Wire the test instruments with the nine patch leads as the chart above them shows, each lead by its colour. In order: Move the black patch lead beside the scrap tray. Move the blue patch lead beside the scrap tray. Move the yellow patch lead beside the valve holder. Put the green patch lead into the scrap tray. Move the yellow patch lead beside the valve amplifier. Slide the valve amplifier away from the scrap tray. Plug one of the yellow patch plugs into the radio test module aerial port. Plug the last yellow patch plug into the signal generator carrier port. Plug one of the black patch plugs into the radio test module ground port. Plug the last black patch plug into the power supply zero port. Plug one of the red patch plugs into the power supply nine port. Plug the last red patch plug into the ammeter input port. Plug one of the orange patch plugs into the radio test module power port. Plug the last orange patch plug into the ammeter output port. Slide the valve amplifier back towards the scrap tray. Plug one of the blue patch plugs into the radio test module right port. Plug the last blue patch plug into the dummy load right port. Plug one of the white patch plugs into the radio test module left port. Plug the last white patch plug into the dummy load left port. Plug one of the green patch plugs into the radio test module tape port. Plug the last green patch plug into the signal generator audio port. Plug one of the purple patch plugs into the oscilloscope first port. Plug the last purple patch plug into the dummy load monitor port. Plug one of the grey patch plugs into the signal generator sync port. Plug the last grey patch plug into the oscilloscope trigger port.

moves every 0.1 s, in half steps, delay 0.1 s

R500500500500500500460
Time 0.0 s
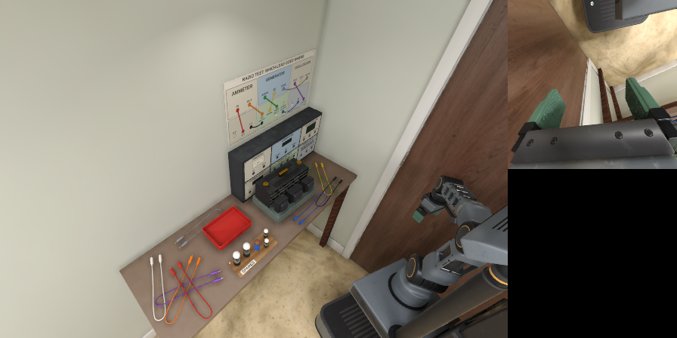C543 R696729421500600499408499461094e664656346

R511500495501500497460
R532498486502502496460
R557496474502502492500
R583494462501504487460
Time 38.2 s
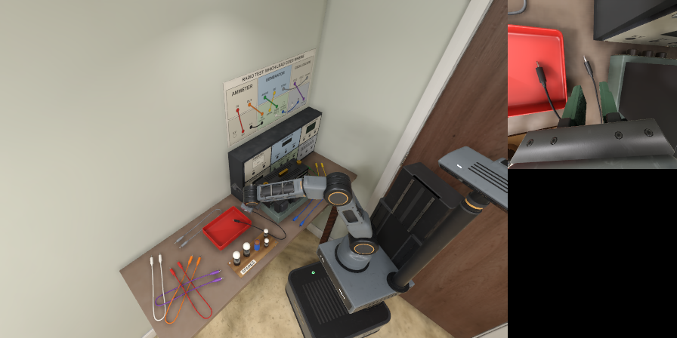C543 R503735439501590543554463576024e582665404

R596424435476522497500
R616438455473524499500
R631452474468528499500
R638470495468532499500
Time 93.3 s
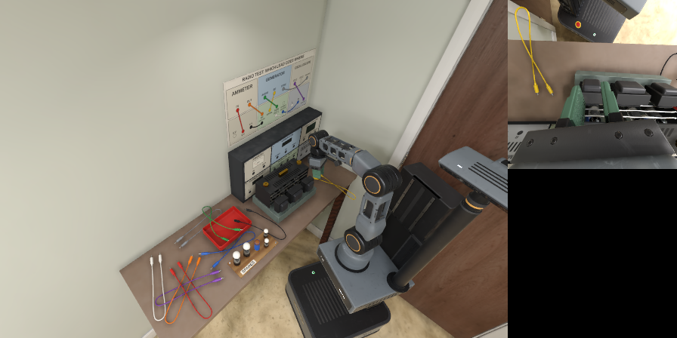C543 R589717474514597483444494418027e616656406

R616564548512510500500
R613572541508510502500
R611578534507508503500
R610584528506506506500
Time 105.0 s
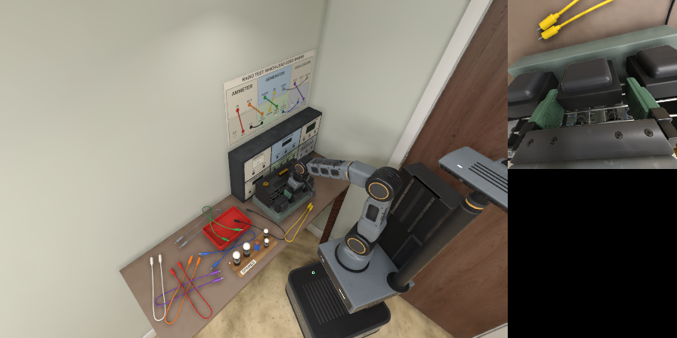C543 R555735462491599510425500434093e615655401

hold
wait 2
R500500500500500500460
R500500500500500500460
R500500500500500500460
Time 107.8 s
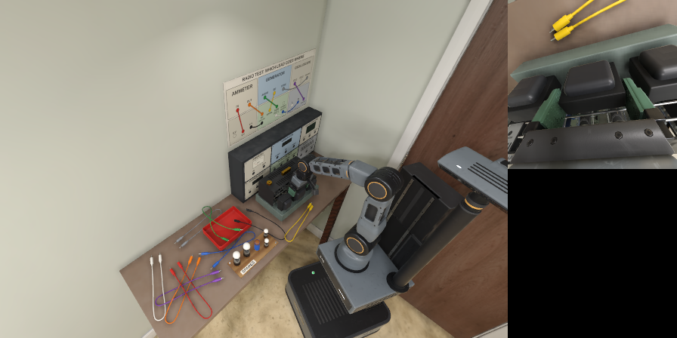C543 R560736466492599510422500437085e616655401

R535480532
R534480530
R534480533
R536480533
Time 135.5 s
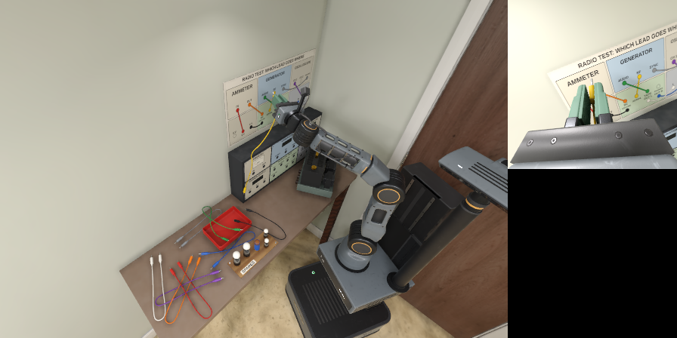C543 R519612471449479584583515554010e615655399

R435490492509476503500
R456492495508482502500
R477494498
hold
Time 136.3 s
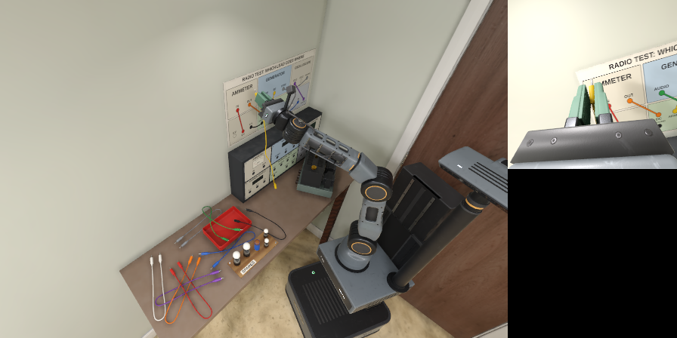C543 R506609469437473573573511567010e610656401

hold
hold
hold
hold
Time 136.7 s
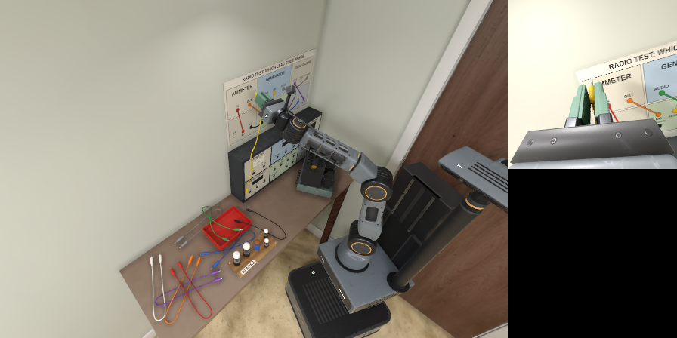C543 R506609469437473573573511567010e610656401

hold
hold
hold
hold
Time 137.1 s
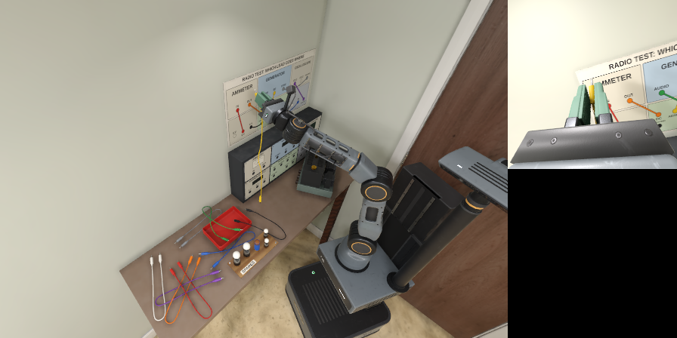C543 R506609469437473573573511567010e610656401

hold
hold
hold
hold
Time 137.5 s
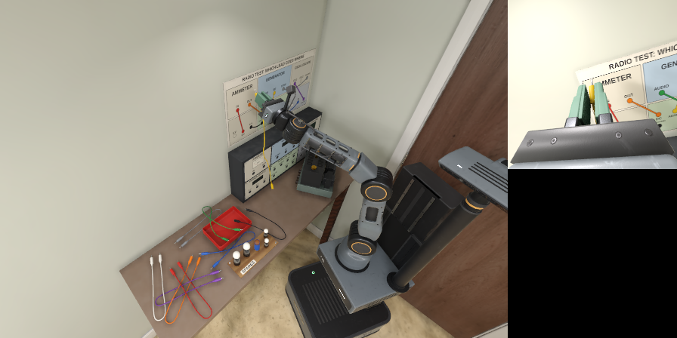C543 R506609469437473573573511567010e610656401

hold
hold
hold
hold
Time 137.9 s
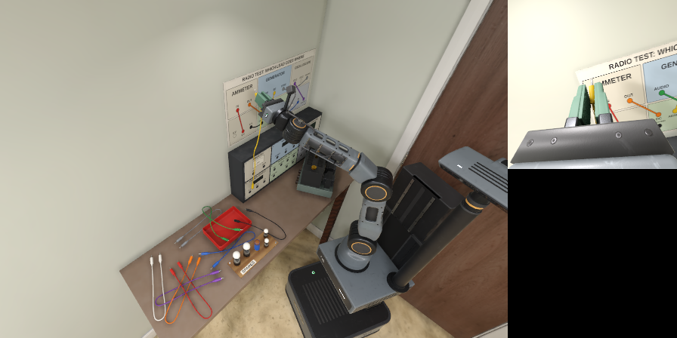C543 R506609469437473573573511567010e610656401

hold
hold
hold
hold
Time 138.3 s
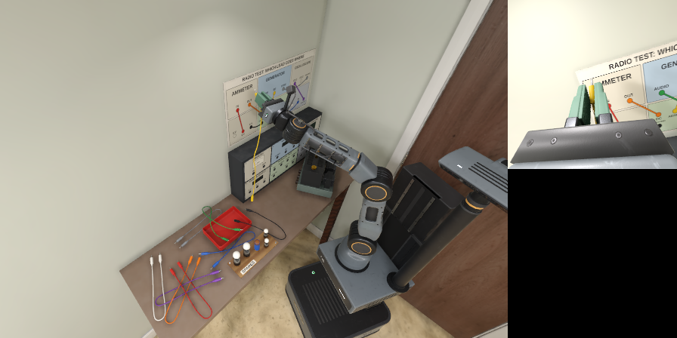C543 R506609469437473573573511567010e610656401

hold
hold
hold
hold
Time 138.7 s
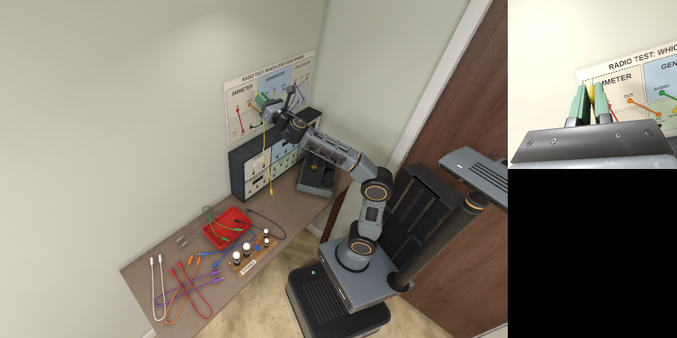C543 R506609469437473573573511567010e610656401

hold
hold
hold
hold
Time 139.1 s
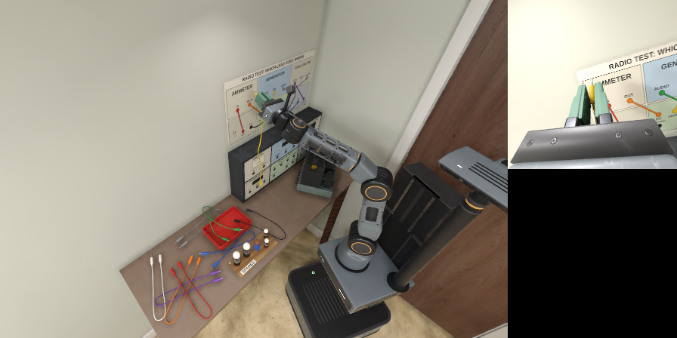C543 R506609469437473573573511567010e610656401

hold
hold
hold
R501526502498502494500
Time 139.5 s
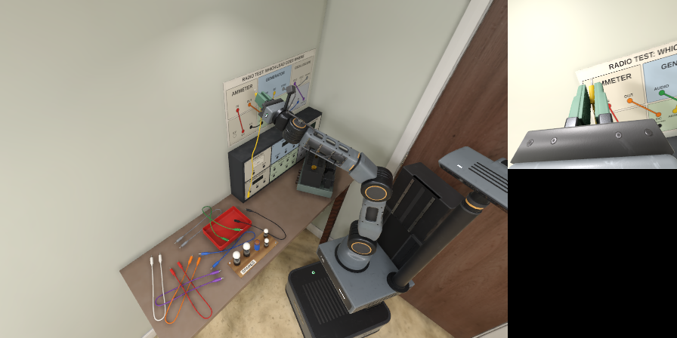C543 R506609469437473573573511567010e610656401

R501558502499504484500
R504596502500508474500
R509622503500512467500
R522636505501514461500
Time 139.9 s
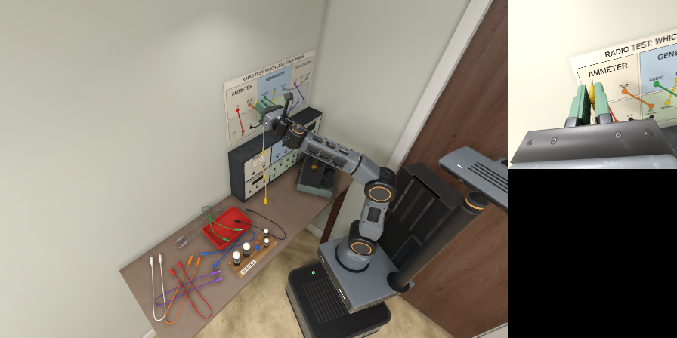C543 R507624470437481576577502564010e615655399

R538640506503516457500
R556636509506518458500
R564634510507518457500
R562632514507520460500
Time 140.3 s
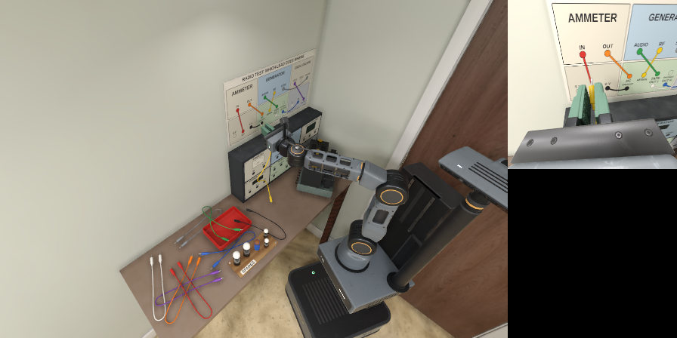C543 R516652471443496582580476554010e624655395

R555634519504520462500
R545636525501520466500
R544636531500518467500
R549636535497514463500
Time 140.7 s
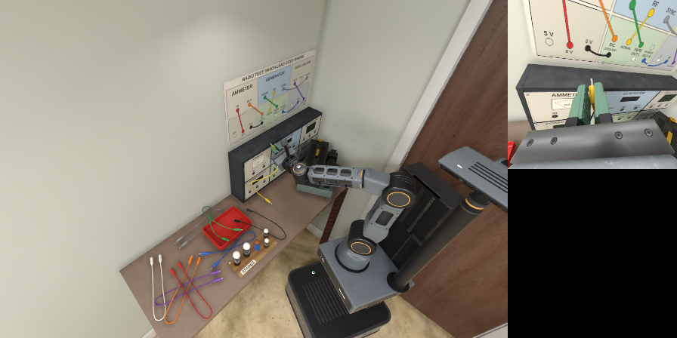C543 R527677474454506589578456544010e625655394

R559632538492510459500
R555626547490510459500
R548626562489512457500
R532622575491510453500
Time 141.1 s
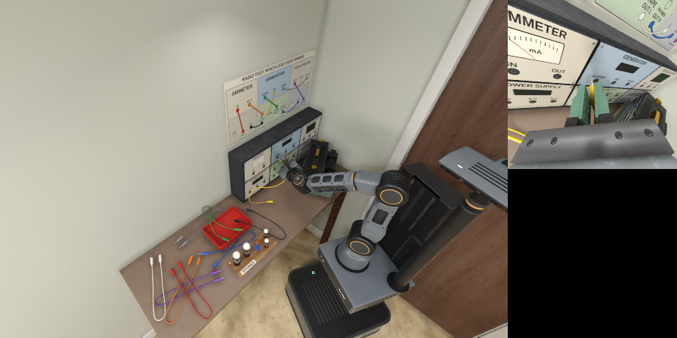C543 R539708484467523592564434540010e617655399

R524614580495506453500
R522598584499504462500
R523574578501504476500
R521546558501500487500
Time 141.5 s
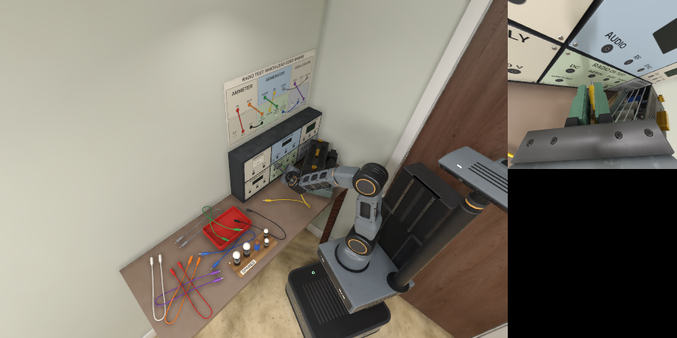C543 R545730500480534592544420540010e603659413

R517526537501496494500
R509508518
hold
hold
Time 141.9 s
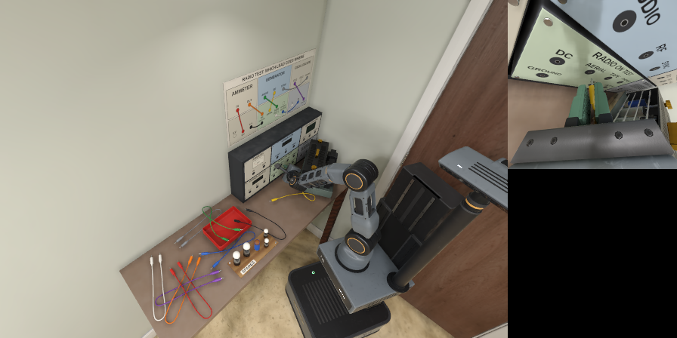C543 R548736507480535592540418540010e601660417

hold
hold
R497500499501498502500
R496500501502496503500
R493502504
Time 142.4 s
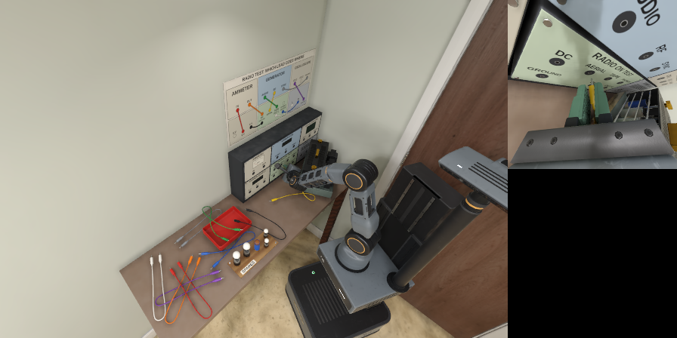C543 R548736507479534592541418540010e601660417

R493500507
R491500508
R493500507
R493500507
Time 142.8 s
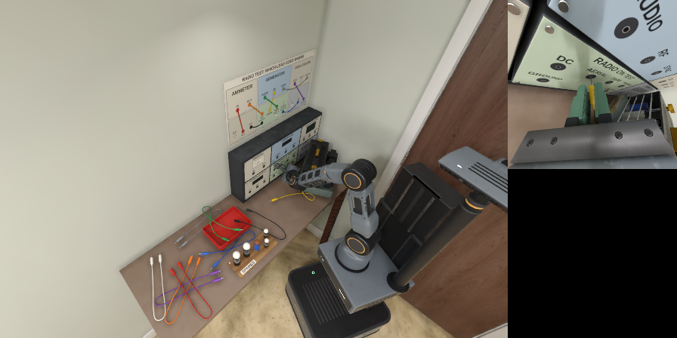C543 R546736509478534592541418540010e600661418

R493500507
hold
R497498502501500502500
hold
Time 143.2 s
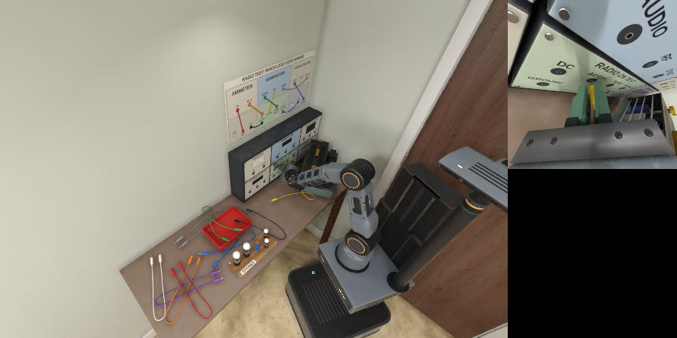C543 R546736509478534592541418540010e599661418

hold
R493498507
R489498512
R484498515
R484498515
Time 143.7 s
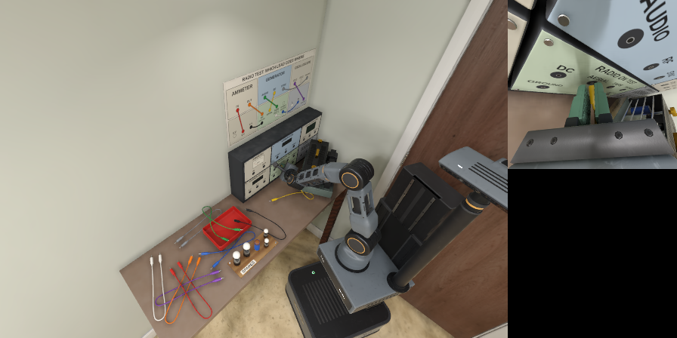C543 R545736510479534592542418540010e598662419

R480498520
R478498522
R483498518
hold
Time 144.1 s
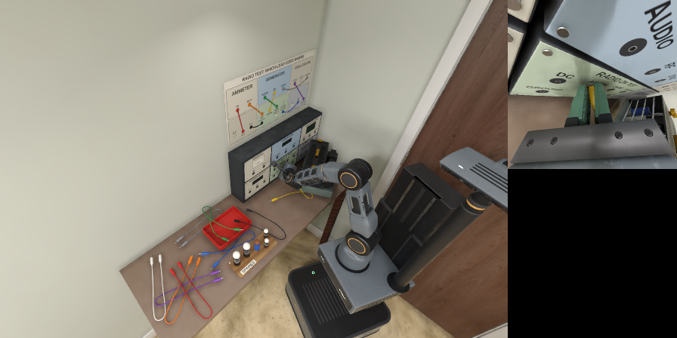C543 R544736511480534592542418540010e597662420

hold
hold
R493500507
R500500500501496502514
R502500499
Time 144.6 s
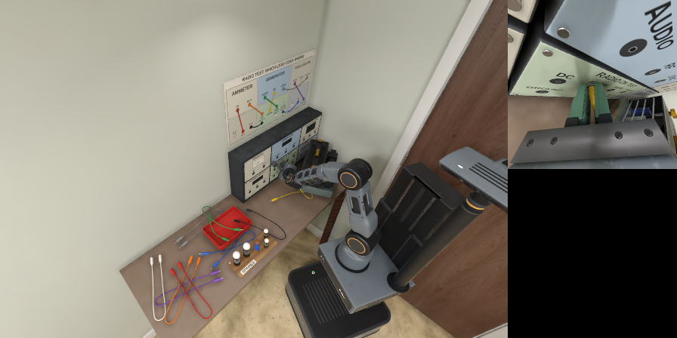C543 R544736511479534592541418540010e598662420

hold
hold
hold
hold
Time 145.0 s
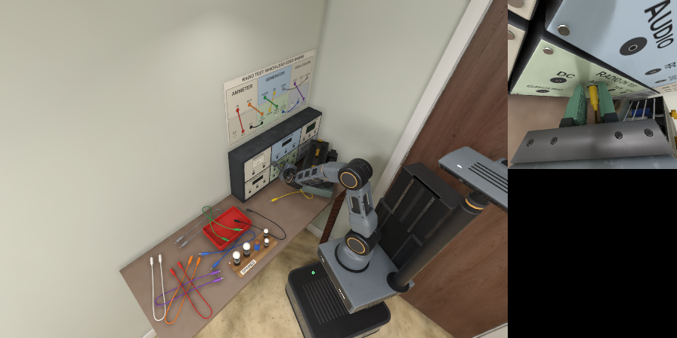C543 R544736511478534592541418540024e598662420

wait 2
R501498497500500500517
R500490481
R497484459497500499500
R483484430490488499500
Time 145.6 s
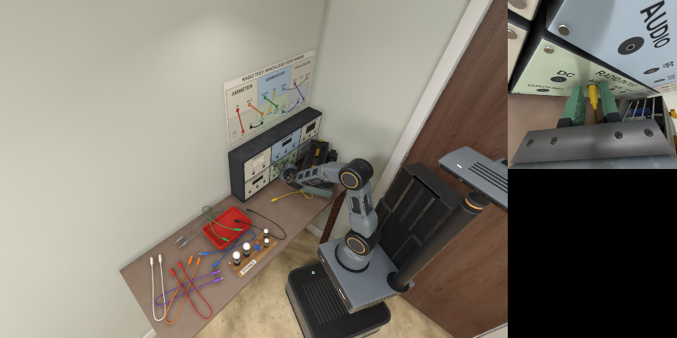C543 R544735509478534591541418540033e600660417

R468494411479476502500
R468512416467464500500
R475530433459458496500
R476536449456454491500
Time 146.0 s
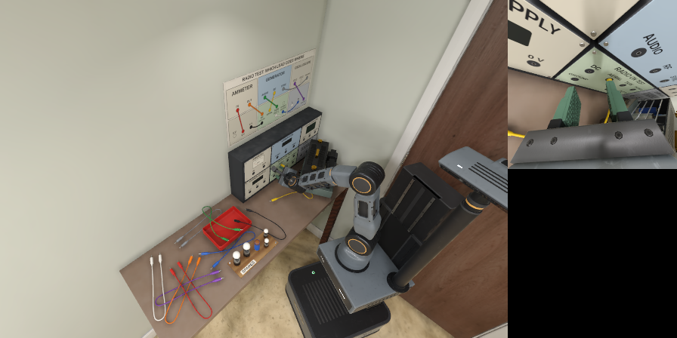C543 R538735492462549579532427561041e607657408

R471534457456452491500
R468526459455450489500
R471526457453450488500
R473534455454450485500
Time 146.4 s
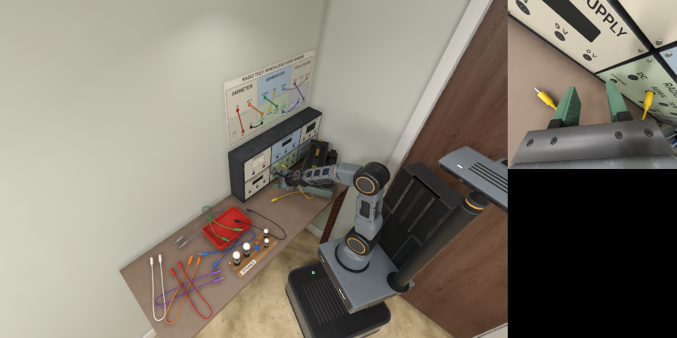C543 R533741484446569548506447584041e608657410

R474544457455452482500
R487550456454456480500
R504548455455462482500
R510536465464474485500
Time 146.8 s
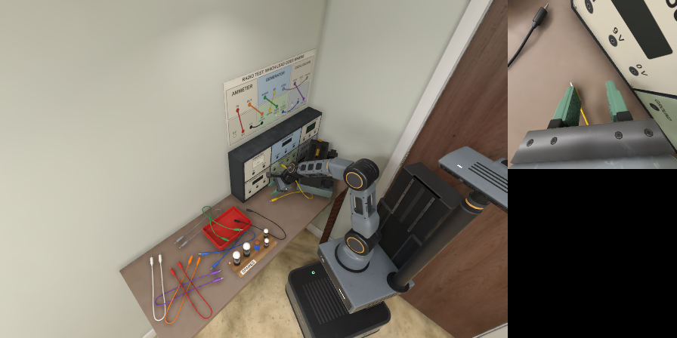C543 R528750473449586498467483593041e599662421

R507524481475484490500
R503512491485492495500
hold
R500500500
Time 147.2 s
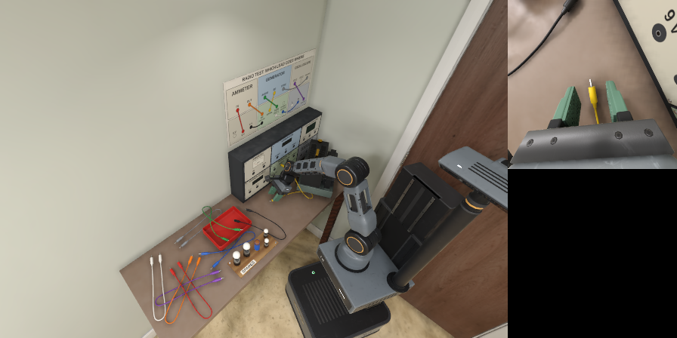C543 R530755470455587479457500590041e597664425

hold
hold
hold
R502502499500500500483
R502506499
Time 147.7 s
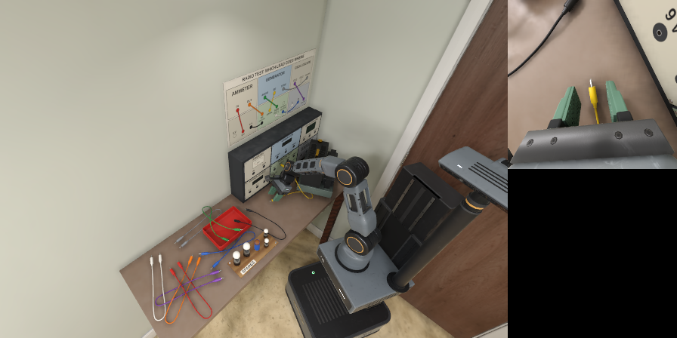C543 R530755470455587479457500590041e597664425

R502510499500498500500
R502512499
R502512499
R500512500
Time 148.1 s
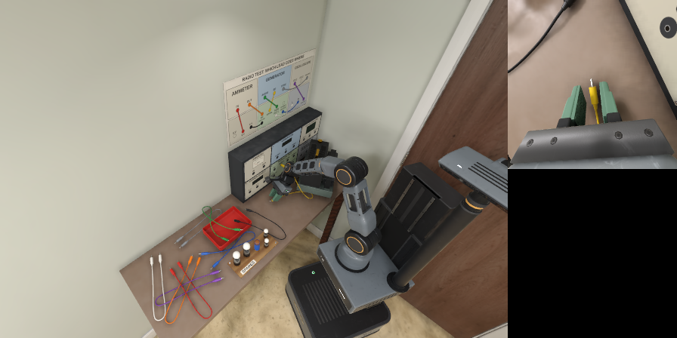C543 R530757469455586478457500590024e596665426

R500512500
R500512500
R500512500
R500512500
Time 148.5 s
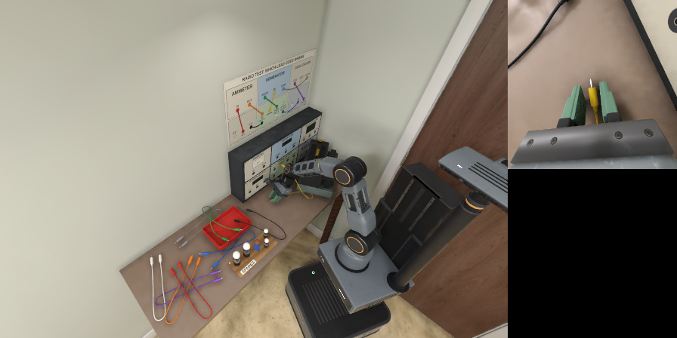C543 R530760469455586478457500590024e595665427

R500500500
hold
hold
hold
hold
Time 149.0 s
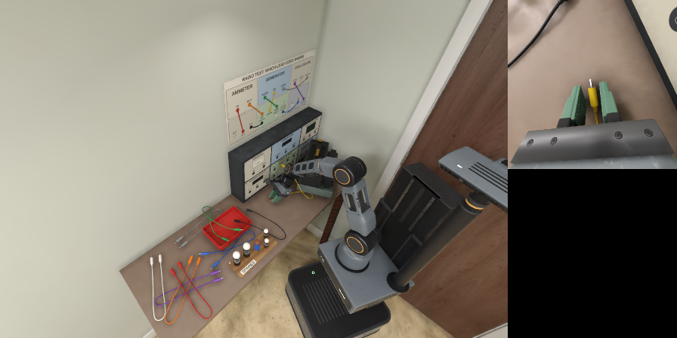C543 R530760469455587478457500590024e595665427

hold
R500500500500500500476
hold
hold
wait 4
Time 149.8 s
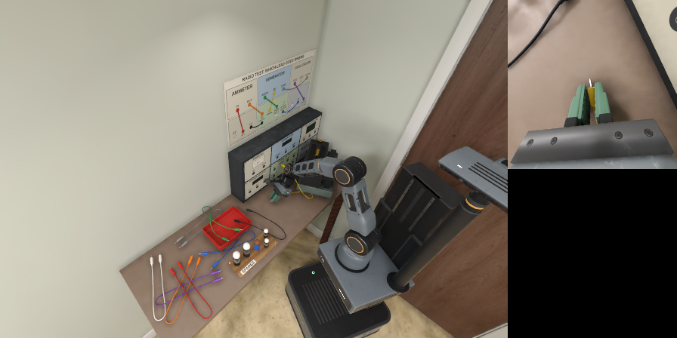C543 R530760469455587478457500590010e595665427

hold
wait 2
R500482500503502501500
R499458498504504502500
R499430496503508505500
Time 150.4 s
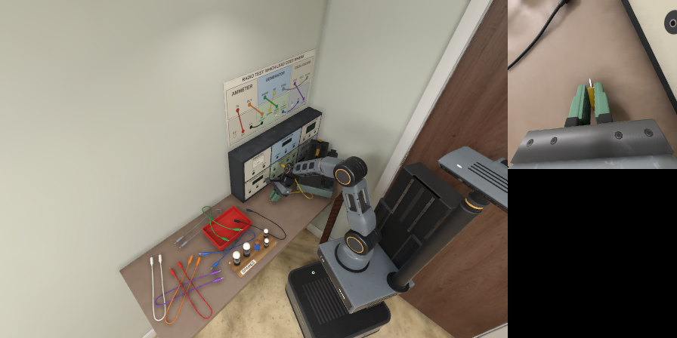C543 R530756469454587480458498591010e597664425

R498418489502512506500
R500436474500528507500
R501472458496542505500
R500524464496538501500
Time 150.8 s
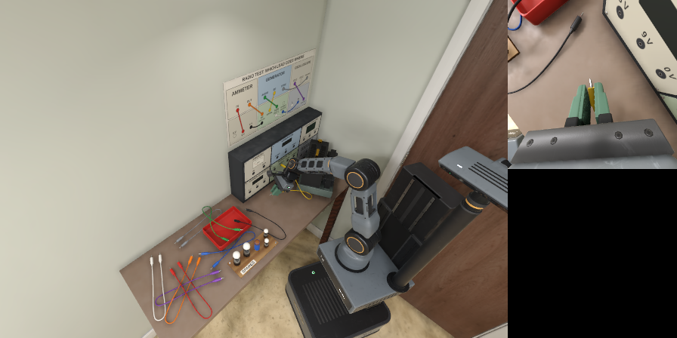C543 R530743464447584490476497597010e605659414

R500562478497526495500
R500568493497514492500
R502548499498508494500
R503524501
